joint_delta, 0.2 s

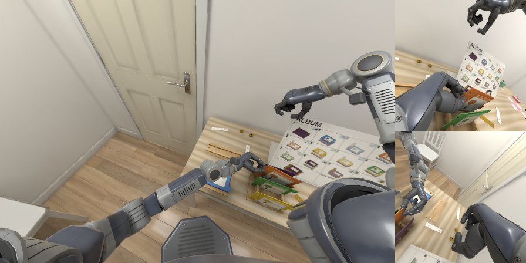R joints 78 82 -64 75 108 -96 -59, 445 -416 301, 0 0 -100, 50 87 0, 13, tips 18 27 107, 17 67 108, 6 43 74, -10 40 66, -21 38 59. L joints -17 24 -52 78 55 -23 40, 304 -317 140, -46 -82 -34, -87 50 -1, 0, tips 15 -43 123, 24 -55 126, 6 -55 125, -10 -40 59, -21 -39 54. Torso joints 619. Base. Camera 109 -13 676, 63 -8 -77, -13 -99 0

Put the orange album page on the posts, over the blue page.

R499500500497500500498499t500500500i500499500m500500499r500500499l501500499 L483516549573402402625500t501490496i498507497m500506497r500499499l500500499 B500500500
